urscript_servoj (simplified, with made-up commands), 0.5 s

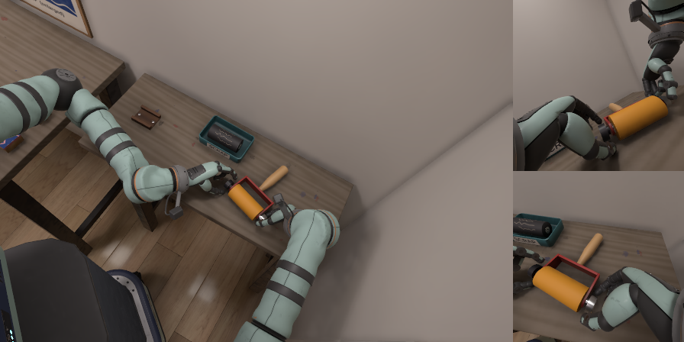R joints 74 18 -39 52 99 -95 61, 587 11 845, -58 32 -75, 81 29 -50, 21, tips 13 16 105, 13 63 105, 5 36 62. L joints 48 52 -65 120 4 -83 140, 540 129 845, 58 -32 -75, -81 -30 -50, 22, tips 13 -15 105, 13 -64 105, 5 -36 62. Torso joints 203. Base. Camera 348 -158 1616, 32 34 -89, 89 -44 15
right: servoj([1.2919, 0.3089, -0.6892, 0.9012, 1.7336, -1.6609, 1.0704])
right: rq_move(187)
right: set_thumb([0.013, 0.016, 0.105])
right: set_index([0.013, 0.063, 0.105])
right: set_middle([0.005, 0.036, 0.062])
left: servoj([0.8364, 0.9081, -1.1415, 2.0874, 0.0732, -1.4421, 2.4459])
left: rq_move(184)
left: set_thumb([0.013, -0.015, 0.105])
left: set_index([0.013, -0.064, 0.105])
left: set_middle([0.005, -0.036, 0.062])
set_torso([0.203])
set_base([0.000, 0.000, 0.0000])

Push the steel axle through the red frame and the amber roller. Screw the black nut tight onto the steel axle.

right: servoj([0.7973, 0.4503, -0.5939, 1.6346, 0.9280, -0.9057, 0.8534])
right: rq_move(191)
right: set_thumb([0.013, 0.018, 0.105])
right: set_index([0.013, 0.061, 0.105])
left: servoj([1.1401, 1.0289, -1.0706, 1.8562, 1.3297, -1.2215, 2.0331])
left: rq_move(186)
left: set_thumb([0.013, -0.017, 0.105])
left: set_index([0.013, -0.061, 0.105])
set_torso([0.202])
set_base([0.000, 0.000, 0.0003])
